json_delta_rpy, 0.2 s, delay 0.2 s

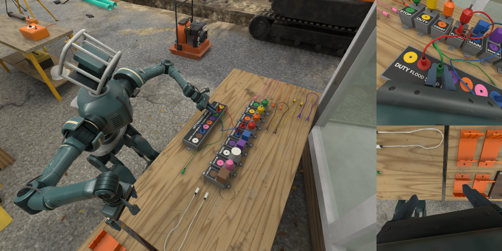R 398 -442 236, 0 0 -100, 0 -100 0, 110. L 547 325 78, 78 4 -62, 3 -100 -2, 14. Base. Camera 732 -613 988, -25 63 -74, 95 32 -4

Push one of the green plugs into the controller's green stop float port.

{"left": {"position": {"x": -0.1, "y": -0.1, "z": -6.5}, "grip": 0.00}}
